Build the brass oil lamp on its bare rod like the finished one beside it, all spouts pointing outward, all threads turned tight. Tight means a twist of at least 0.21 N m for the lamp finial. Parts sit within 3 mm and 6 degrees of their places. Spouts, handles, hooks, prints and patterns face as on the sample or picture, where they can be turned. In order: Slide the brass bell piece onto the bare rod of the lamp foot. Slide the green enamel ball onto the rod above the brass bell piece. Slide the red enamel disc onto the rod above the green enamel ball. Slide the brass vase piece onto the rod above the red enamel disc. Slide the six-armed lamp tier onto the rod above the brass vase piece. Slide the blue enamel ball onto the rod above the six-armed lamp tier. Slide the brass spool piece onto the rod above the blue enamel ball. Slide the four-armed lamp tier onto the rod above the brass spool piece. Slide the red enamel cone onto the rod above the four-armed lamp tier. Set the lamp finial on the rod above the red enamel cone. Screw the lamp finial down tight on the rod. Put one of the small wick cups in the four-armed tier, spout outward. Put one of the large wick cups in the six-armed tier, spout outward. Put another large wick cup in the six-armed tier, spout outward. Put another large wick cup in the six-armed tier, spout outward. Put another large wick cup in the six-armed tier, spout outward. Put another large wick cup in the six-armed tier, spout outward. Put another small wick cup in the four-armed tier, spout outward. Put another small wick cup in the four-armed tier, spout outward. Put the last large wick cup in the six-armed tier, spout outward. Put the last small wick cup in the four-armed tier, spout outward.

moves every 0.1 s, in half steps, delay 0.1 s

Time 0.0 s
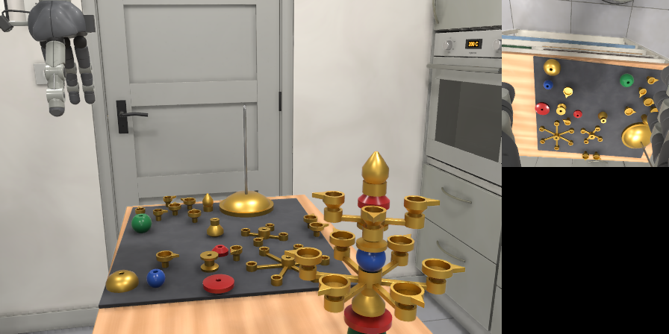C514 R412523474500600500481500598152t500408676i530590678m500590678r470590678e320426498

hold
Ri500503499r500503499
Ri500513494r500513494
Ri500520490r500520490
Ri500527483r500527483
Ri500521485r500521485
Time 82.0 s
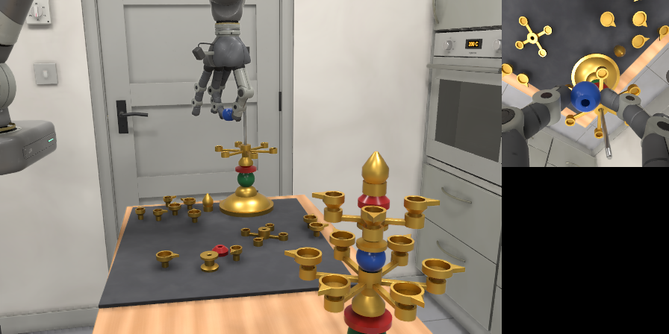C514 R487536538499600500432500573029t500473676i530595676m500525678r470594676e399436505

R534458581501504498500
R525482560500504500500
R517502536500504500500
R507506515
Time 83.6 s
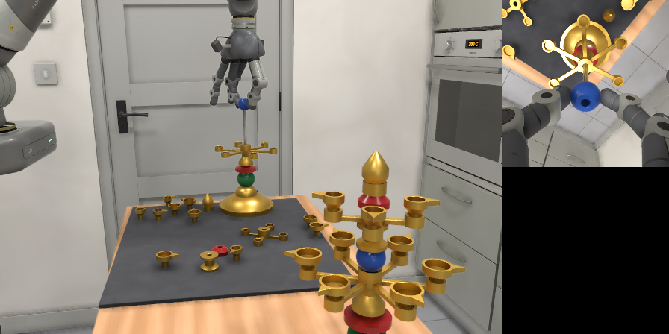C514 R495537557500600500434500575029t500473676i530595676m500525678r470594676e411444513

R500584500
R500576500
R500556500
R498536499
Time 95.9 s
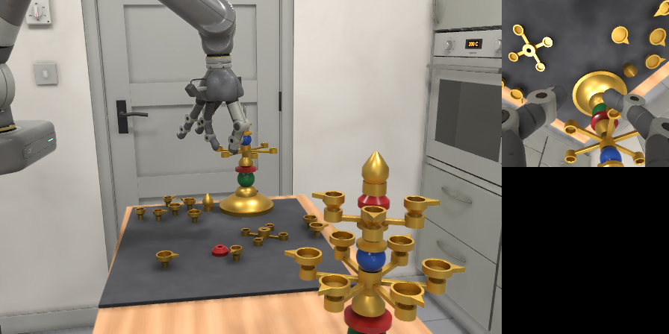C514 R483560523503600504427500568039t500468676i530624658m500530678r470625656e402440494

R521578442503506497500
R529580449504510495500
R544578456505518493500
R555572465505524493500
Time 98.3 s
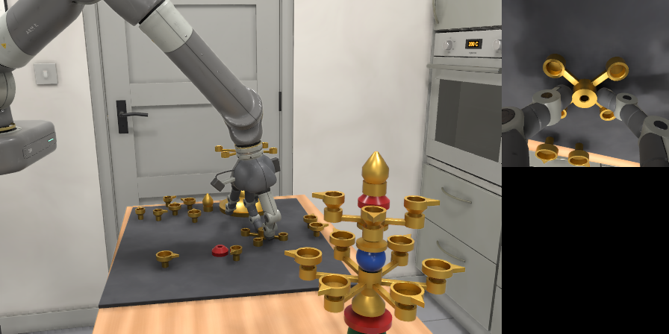C514 R505602505515598508456500590026t500473676i530624658m500522678r470622659e425465486

R500498500t500512496i500493506m500484493r500494505
R496484499500498500500i500493506r500493506
R487466500500494500500t500512496i500494504m500483493r500494504
R464446504501488498500i500495504m500483494r500495503
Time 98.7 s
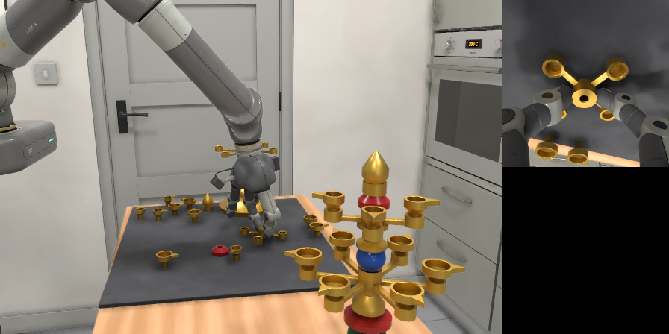C514 R504599505515599508454500589023t500475675i530613667m500520678r470613667e423463486

R442434508500486500500i500495503r500495503
R427432514500486500500i500494504r500492505
R422434521500486500500
R423434525499488502500i500495503r500493504
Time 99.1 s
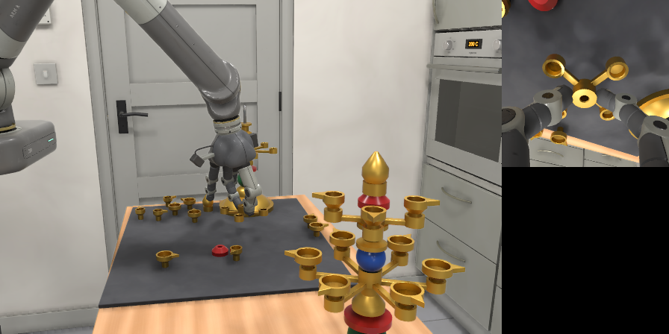C514 R489584508515598510445501583023t500475675i530606671m500521678r470605672e409448485

R423432529499488502500
R429430538501490503500
R437428543501494503500i500498501r500497501
R454424551501496503500
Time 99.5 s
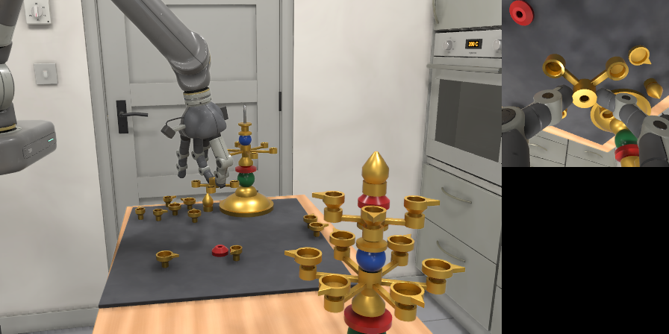C514 R474569516514598510439501579023t500475675i530603673m500521678r470600674e393435490

R470420559i500498501r500497501
R490420567i500498501r500496501
R509420569500504500500
R524422568500506500500
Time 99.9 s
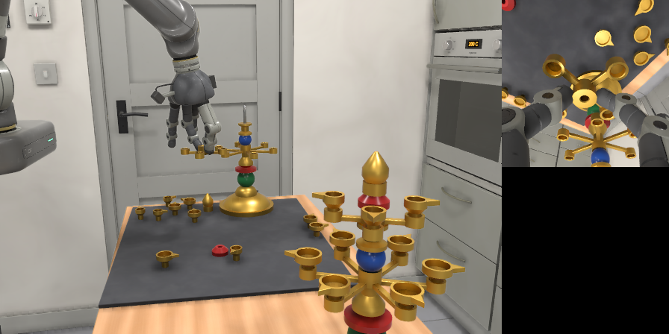C514 R470554528514598510439500579023t500475675i530601674m500521678r470596676e384430497

R534422565502506501500
R541424562502506501500
R547426558502506501500
R552428555500504500500
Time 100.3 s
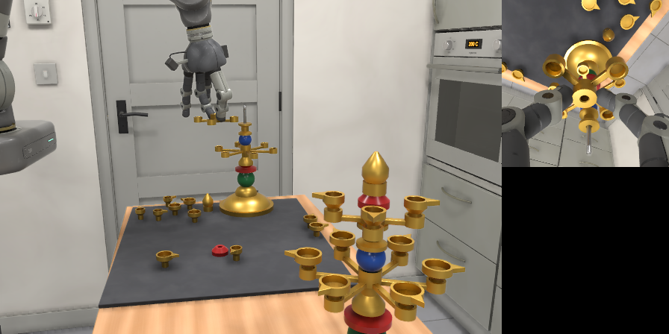C514 R480535544514598510443500582023t500475675i530601674m500521678r470594676e385429503

R557432555500504500500
R560452552500504500500
R560474545500504500500
R540504530500504500500
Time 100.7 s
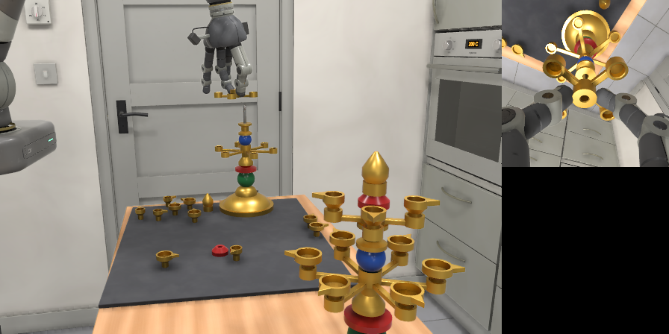C514 R492525555514599509446500584023t500475675i530601674m500521678r470595676e396434506

R517524513501502498500
R499518502
R498504499
hold
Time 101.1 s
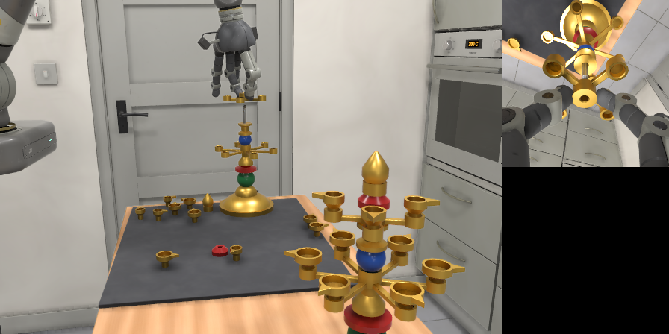C514 R495528557515598509446500584023t500475675i530601674m500521678r470595676e399436507

hold
R498508499
R498516499500502500500
R500518500
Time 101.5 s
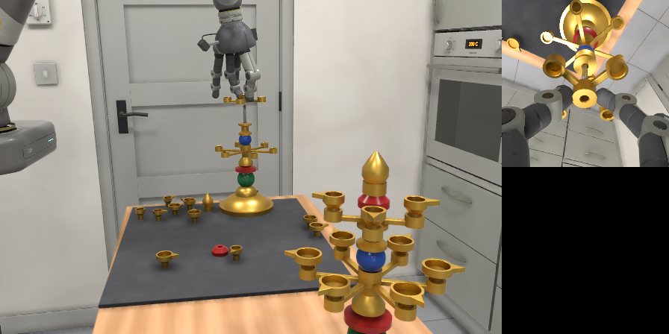C514 R494530557515598509447500585023t500475675i530601674m500521678r470595676e399436507

R500516500
R498524499
R498534499
R500538500
